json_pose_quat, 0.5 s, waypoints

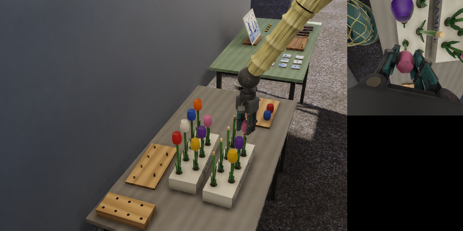R 651 -204 207, -1 0 -100, 91 -42 -1, 36. Base. Camera 460 1028 1043, 33 -78 -53, -93 -36 -5
{"arm": {"position": [0.651, -0.204, 0.207], "rotation": [0.002, -0.842, -0.539, 0.002], "gripper": 0.036}, "base": [0.000, 0.000, 0.000]}

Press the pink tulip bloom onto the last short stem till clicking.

{"arm": {"position": [0.653, -0.199, 0.196], "gripper": 0.026}}
